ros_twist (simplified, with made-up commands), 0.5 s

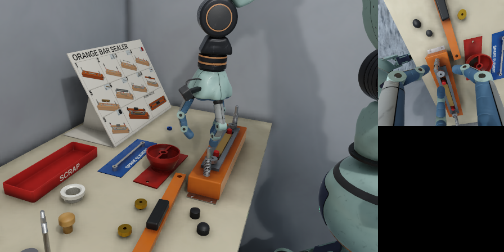R 307 157 153, 0 0 -100, 80 -60 0, 53, tips 0 -35 147, 30 17 147, -30 17 147. Base. Camera 51 748 437, 42 -82 -38, -88 -48 7

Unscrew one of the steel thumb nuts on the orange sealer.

twist: {linear: {x: -0.010, y: -0.076, z: -0.096}, angular: {x: 0.00, y: 0.01, z: -0.43}}
gripper: {position: 0.053}
thumb: {thumb_x: 0.000, thumb_y: 0.000, thumb_z: 0.000}
index: {index_x: 0.000, index_y: 0.000, index_z: 0.000}
middle: {middle_x: 0.000, middle_y: 0.000, middle_z: 0.000}
cmd_vel: {linear: {x: 0.000, y: 0.000}, angular: {z: 0.000}}
